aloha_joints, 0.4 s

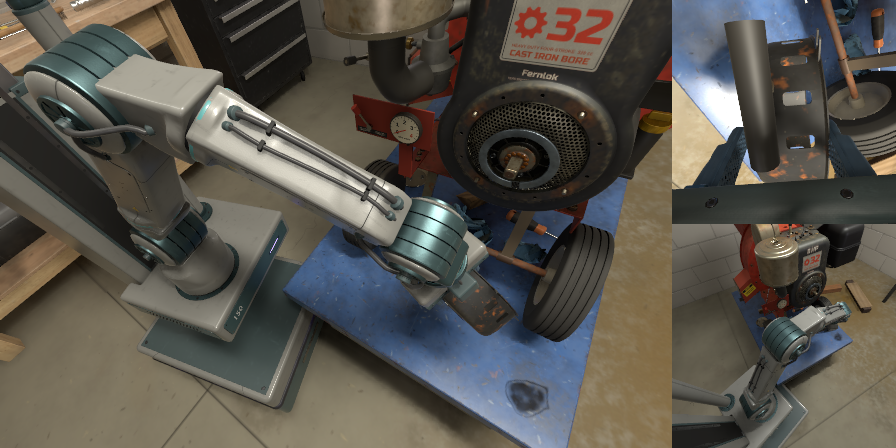R joints 9 23 6 96 22 49 22, 622 34 302, 24 31 -92, 57 72 39, 67. Torso joints 133. Base. Camera 580 -220 775, -31 54 -78, 94 32 -15
[0.149, 0.410, 0.104, 1.676, 0.387, 0.860, 0.383, 0.61, 0.133, 0.000, 0.000, 0.000]

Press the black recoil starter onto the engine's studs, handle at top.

[0.146, 0.416, 0.141, 1.416, 0.347, 1.154, 0.313, 0.53, 0.133, 0.000, 0.000, -0.001]
